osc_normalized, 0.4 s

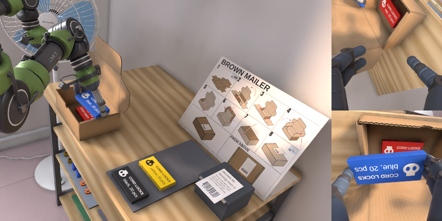R 474 -96 896, 26 8 -96, 18 98 13, 115, tips 0 -66 146, 12 66 148, -12 66 147. L 552 146 930, 19 -77 -61, -15 59 -79, 69, tips 0 44 145, 12 -43 147, -12 -43 147. Base. Camera -99 -666 1433, 74 38 -56, 54 -83 15

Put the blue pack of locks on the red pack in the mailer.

[0.157, 0.232, -0.235, -0.056, 0.181, -0.242, -0.59, 0.000, 0.000, 0.000, 0.000, 0.000, 0.000, 0.000, 0.000, 0.000, 0.000, 0.000, 0.000, 0.000, 0.000, 0.000, -0.10, 0.000, 0.000, 0.000, 0.000, 0.000, 0.000, 0.000, 0.000, 0.000, 0.000, 0.000, 0.000]
